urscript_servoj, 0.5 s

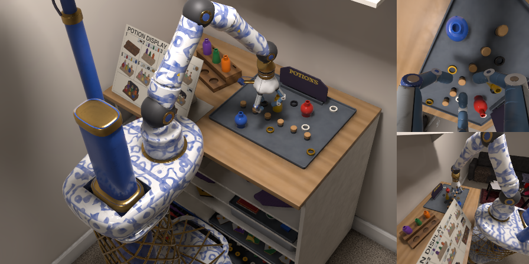R joints 7 29 -15 113 12 39 -32, 463 -142 106, 1 0 -100, 100 5 1, 40, tips 0 -28 133, 24 14 132, -24 14 133. Torso joints 587. Base. Camera -718 -935 1409, 50 49 -71, 65 -76 -7
servoj([0.1245, 0.5112, -0.2629, 1.9641, 0.2063, 0.6786, -0.5607])
rq_move(183)
set_thumb([0.000, -0.028, 0.133])
set_index([0.024, 0.014, 0.132])
set_middle([-0.024, 0.014, 0.133])
set_torso([0.587])
set_base([0.000, 0.000, 0.0000])

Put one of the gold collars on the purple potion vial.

servoj([0.2769, 0.6769, -0.1899, 1.9760, 0.2516, 0.4994, -0.7339])
rq_move(184)
set_base([0.000, 0.000, -0.0001])
